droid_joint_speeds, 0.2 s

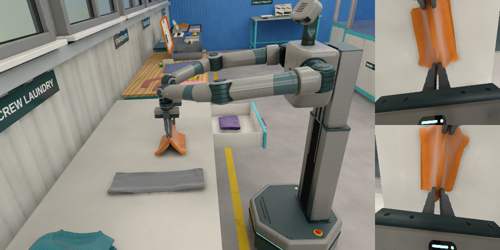R joints 86 10 -96 52 90 -81 -47, 778 -79 914, 2 0 -100, 100 -1 2, 12. L joints 87 9 -100 50 94 -79 -50, 782 80 914, 2 0 -100, -100 1 -2, 6. Torso joints 741. Base. Camera 588 1362 1632, 6 -89 -46, -100 -3 -6

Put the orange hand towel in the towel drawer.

[0.14, 0.15, 0.03, 0.40, -0.03, -0.07, 0.25, 0.95, 0.15, 0.16, 0.03, 0.41, -0.03, -0.06, 0.24, 0.95, 0.000, 0.000, 0.000, 0.00]
